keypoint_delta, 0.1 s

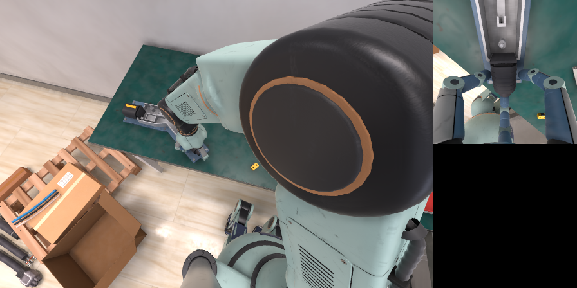R -71 598 214, 7 100 -6, 99 -6 15, 55, tips 0 -36 146, 31 18 146, -31 18 147. Base. Camera 642, 0 93 36, 100 0 0

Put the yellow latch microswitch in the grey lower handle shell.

R501481501496500499504500501t500500500i500500500m500500500
